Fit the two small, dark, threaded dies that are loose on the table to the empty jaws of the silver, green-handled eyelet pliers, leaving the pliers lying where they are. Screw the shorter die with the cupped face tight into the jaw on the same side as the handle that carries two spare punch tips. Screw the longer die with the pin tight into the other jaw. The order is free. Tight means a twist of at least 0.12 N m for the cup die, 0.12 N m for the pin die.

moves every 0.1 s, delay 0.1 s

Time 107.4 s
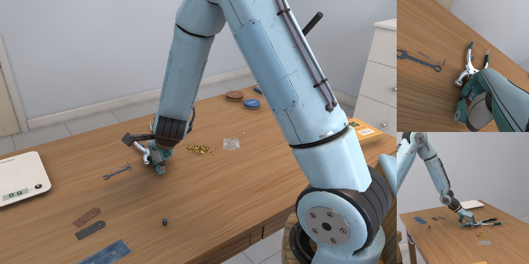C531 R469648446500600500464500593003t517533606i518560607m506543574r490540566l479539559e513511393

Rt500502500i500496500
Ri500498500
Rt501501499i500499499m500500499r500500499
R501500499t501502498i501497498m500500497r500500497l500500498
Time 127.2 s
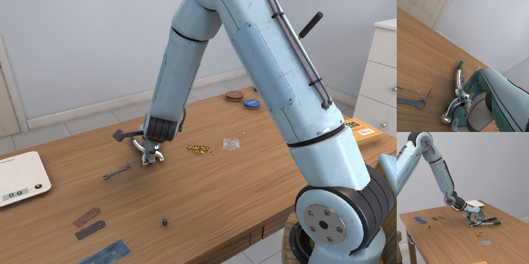C531 R460644461493598520468478592022t516521607i517573608m507543574r490540566l479539559e512515400

R503492495e503495494
R503492493e503495494
R503494493t500500499e503496495
Re502497498
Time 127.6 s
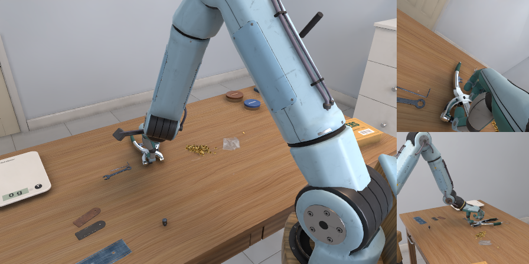C531 R461642459493597521468477592022t516521608i517573608m507543574r490540566l479539559e513514398

hold
hold
hold
R501500498500503500500
R502502496500505500500
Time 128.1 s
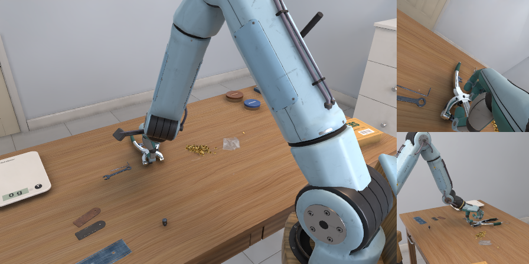C531 R461641459493597521468477592022t517521607i517573608m507543574r490540566l479539559e513513398

R501506496
R501508497
R501509498
R501507499
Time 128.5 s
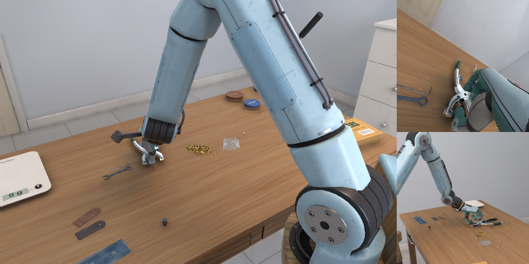C531 R461643458494597522472477593022t517521607i517573608m507543574r490540566l479539559e511514397

R500506502
R499505505
R499504507
R499504507t501499502
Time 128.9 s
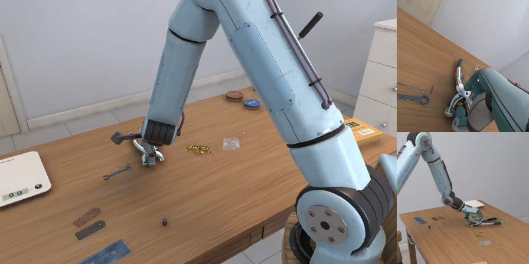C531 R461644458494598521472478594021t516522605i517573608m507543574r490540566l479539559e511515398

R499504507
R499504507t501499502
R499503505t501499502
R500500503
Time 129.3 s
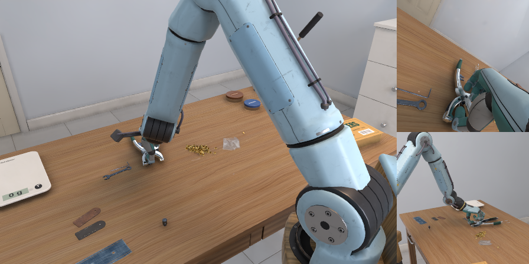C531 R460644460494598521472479594022t516521606i517573608m507543574r490540566l479539559e511515399

R501497500
R501493498
R502492495
R503492492
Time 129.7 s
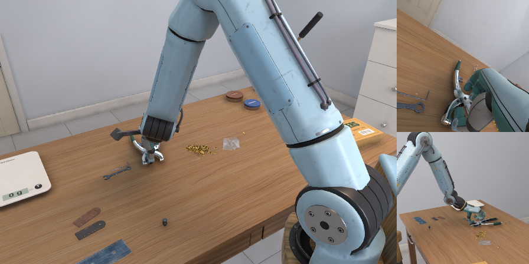C531 R460643461494598521472478594023t517521607i517573608m507543574r490540566l479539559e511515398

R503496491t500501499
R503500491
R502504493
R501507496
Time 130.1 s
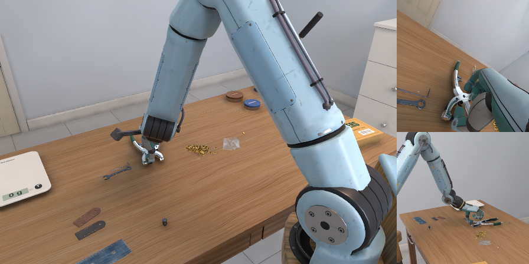C531 R461642459494597522472477593022t517521607i517573608m507543574r490540566l479539559e511514397

R501508498
R500508500
R500506502
R499505505t500499501
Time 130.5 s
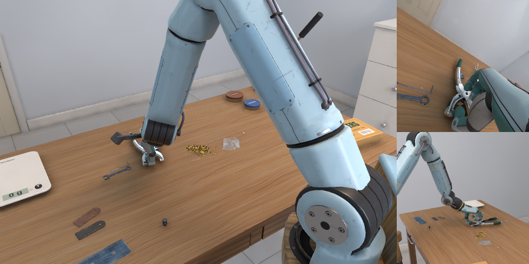C531 R461644458494597522472477593021t517522606i517573608m507543574r490540566l479539559e510515397

R499504507
R499504508t500499502
R499504508
R499504507t500499502
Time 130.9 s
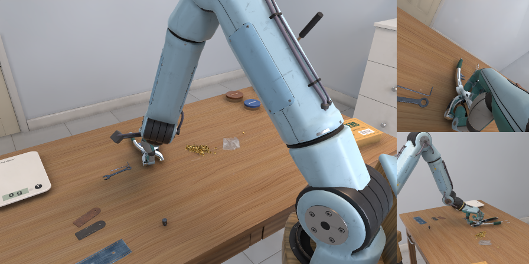C531 R461644459494598521472478594022t516522605i517573608m507543574r490540566l479539559e510515398

R500503505t500499502
R501500503
R502497500
R502493498
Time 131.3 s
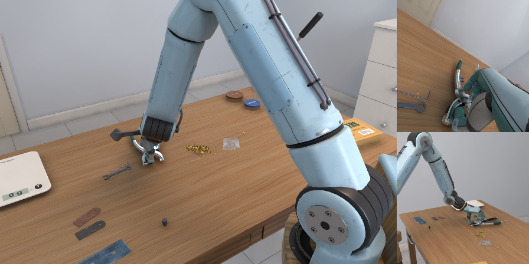C531 R460644461494598520472479594023t517520607i517573608m507543574r490540566l479539559e510515398

R503492495
R503492493
Rt500501499
R501496496
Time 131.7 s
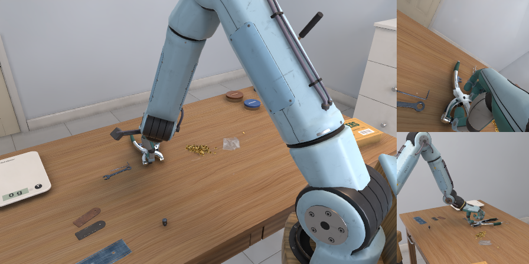C531 R461642460494597521472478594023t517520608i517573608m507543574r490540566l479539559e511514397

hold
hold
hold
R501500496500499500500
R501502494
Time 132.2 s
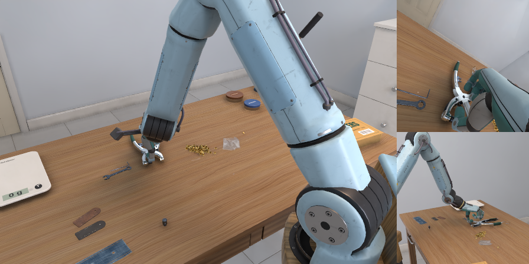C531 R461641459494597522472477593022t517521607i517573608m507543574r490540566l479539559e511514396

R501505494
R501508496500499500500
R501509498
R501508500
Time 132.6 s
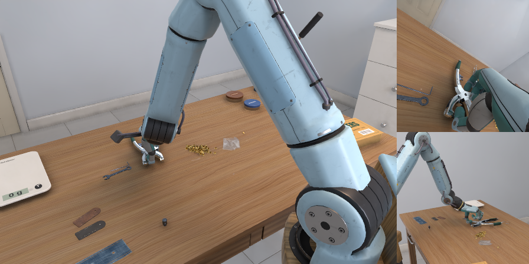C531 R461643458494597522472477593022t517521607i517573608m507543574r490540566l479539559e511514397

R500506502
R500505505
R499504507
R499504508t501499502
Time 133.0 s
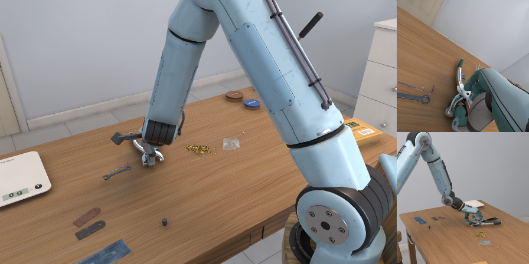C531 R461644458493598521471478593021t516522605i517573608m507543574r490540566l479539559e510515398

R499504508
R499504507
R500503505t500499502
R500500502
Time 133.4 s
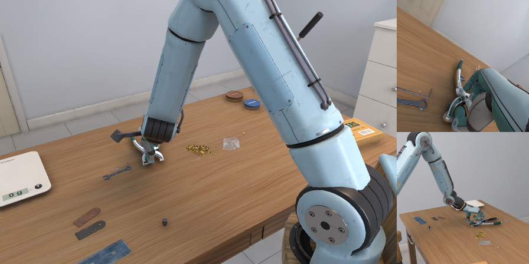C531 R460644460494598520471479593022t517521606i517573608m507543574r490540566l479539559e510515398

R501496500
R502493498
R503492495
R503493493e506495497
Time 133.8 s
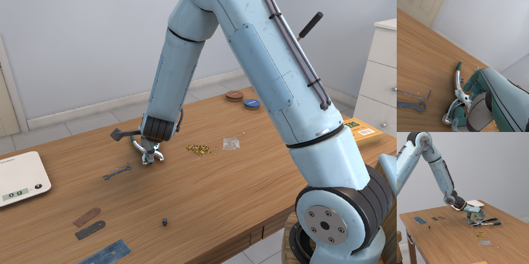C531 R460643460494598521471478593022t516521607i517573608m507543574r490540566l479539559e511515398

R503496491t500500499
R503499492
R502504494
R502507497
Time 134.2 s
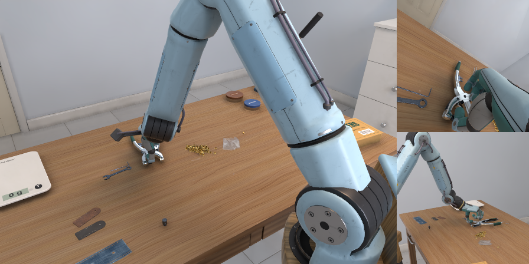C531 R461642458494597521471478593023t517521607i517573608m507543574r490540566l479539559e512514397

R501509498
R501507499
R500506501
R499505504t500500501
